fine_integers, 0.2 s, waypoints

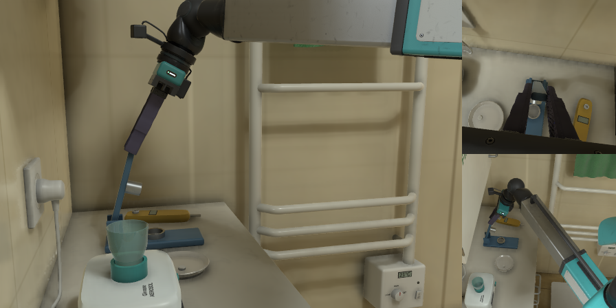R 91 873 200, -33 34 -88, 72 70 0, 24. Camera -536 272 331, 84 51 -17, 52 -85 0
9109,87320,19992,-10436,-24681,-2608,2386

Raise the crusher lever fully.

8825,87649,20029,-10503,-24857,-2528,4392
